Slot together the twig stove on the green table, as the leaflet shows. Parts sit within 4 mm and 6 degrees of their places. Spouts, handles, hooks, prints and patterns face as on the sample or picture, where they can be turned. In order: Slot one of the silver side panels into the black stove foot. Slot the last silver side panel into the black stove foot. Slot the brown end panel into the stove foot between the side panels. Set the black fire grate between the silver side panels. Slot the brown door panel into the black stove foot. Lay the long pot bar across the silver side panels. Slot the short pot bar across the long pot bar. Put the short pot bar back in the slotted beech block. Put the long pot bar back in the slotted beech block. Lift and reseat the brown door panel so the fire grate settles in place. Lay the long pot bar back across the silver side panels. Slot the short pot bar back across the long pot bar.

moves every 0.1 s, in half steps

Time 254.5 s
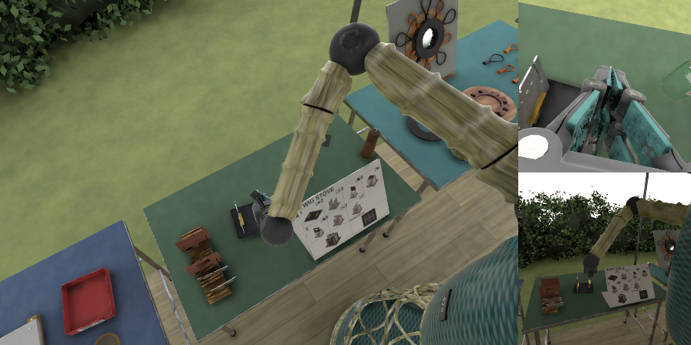C558 R476729364477565573595500531001e539619404

R495498495500502500500
R495498495
hold
hold
hold
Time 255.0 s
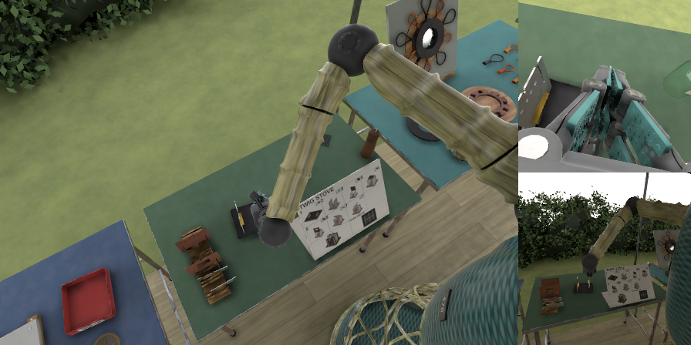C558 R475729363478565573596500530001e538619403

R500500500
R500506500
R500510500
R500510500
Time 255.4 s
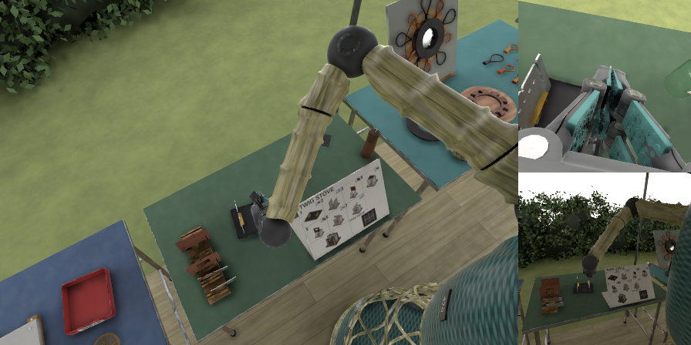C558 R475731364478565573595500530001e538620403

R500510500
R502510500
R502510498
R500512498
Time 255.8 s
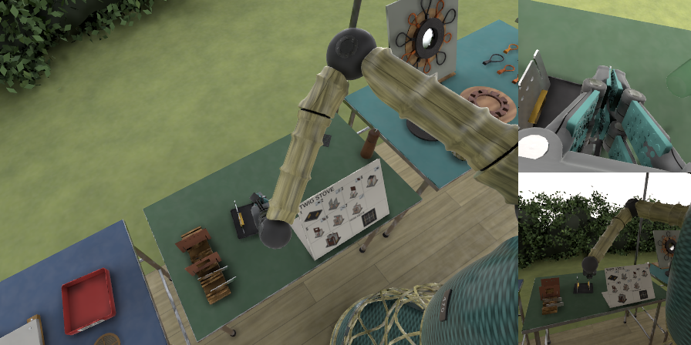C558 R475733363477564573595500530001e537621403

R500514500500500500500
R500498500
hold
hold
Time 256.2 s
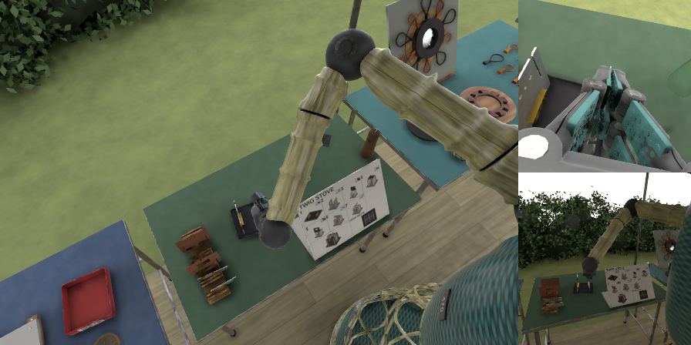C558 R475733364477565573595500530001e537622403

hold
hold
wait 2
R502500498
R502506498
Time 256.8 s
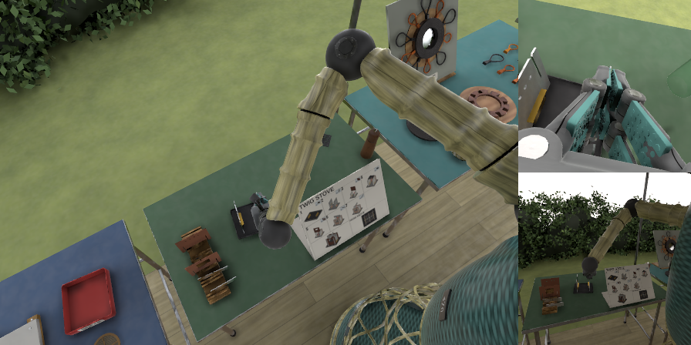C558 R475733364477564573595500530001e537622403

R502510498
R502514500
R502518500
R502520500
